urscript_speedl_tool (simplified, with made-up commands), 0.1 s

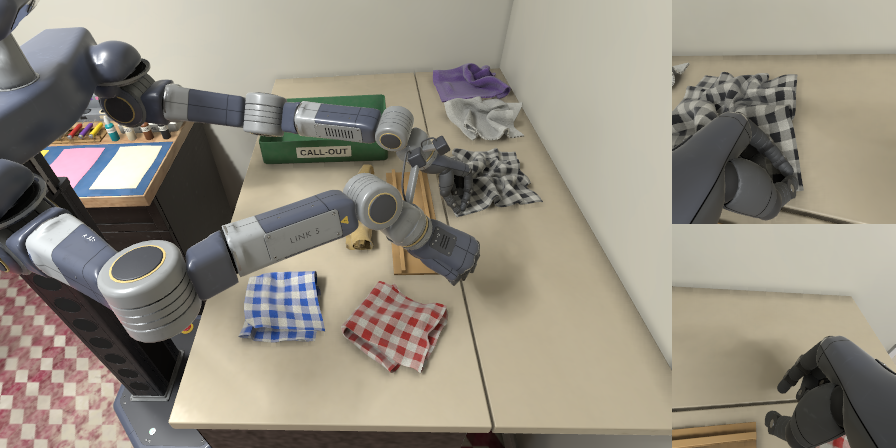R 168 565 481, 18 90 40, 89 3 -46, 11, tips 15 28 124, 15 66 126, 6 44 75, -10 40 67, -21 39 60. L 229 628 681, 18 90 -40, -87 -4 -48, 0, tips 16 -40 122, 17 -55 123, 7 -44 66, -10 -41 59, -21 -40 53. Base. Camera 641, -5 70 72, 100 7 0

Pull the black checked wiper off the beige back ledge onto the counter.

right: speedl(in_tool([0.000, 0.000, 0.000, 0.00, 0.00, 0.00]), a=5)
right: rq_move(225)
right: set_thumb([0.000, 0.000, 0.000])
right: set_index([0.000, 0.000, 0.000])
right: set_middle([0.000, 0.000, 0.000])
right: set_ring([0.000, 0.000, 0.000])
right: set_little([0.000, 0.000, 0.000])
left: speedl(in_tool([0.007, 0.008, 0.006, -0.01, 0.04, 0.03]), a=5)
left: rq_move(255)
left: set_thumb([0.000, 0.000, 0.000])
left: set_index([0.000, 0.000, 0.000])
left: set_middle([0.000, 0.000, 0.000])
left: set_ring([0.005, 0.000, 0.010])
left: set_little([-0.006, -0.004, 0.014])
set_base([0.000, 0.000, 0.00])
